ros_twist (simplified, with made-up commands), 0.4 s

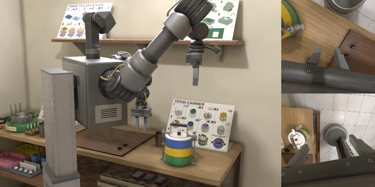R 414 -263 515, 0 0 -100, -64 -77 0, 110. L 414 220 174, 0 0 -100, -70 72 0, 35. Camera -431 -1314 715, 47 86 -19, 88 -48 0

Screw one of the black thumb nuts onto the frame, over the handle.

right_twist: {linear: {x: 0.000, y: 0.000, z: 0.000}, angular: {x: 0.00, y: 0.00, z: 0.00}}
right_gripper: {position: 0.110}
left_twist: {linear: {x: -0.101, y: 0.180, z: -0.105}, angular: {x: -0.01, y: -0.01, z: 1.43}}
left_gripper: {position: 0.038}
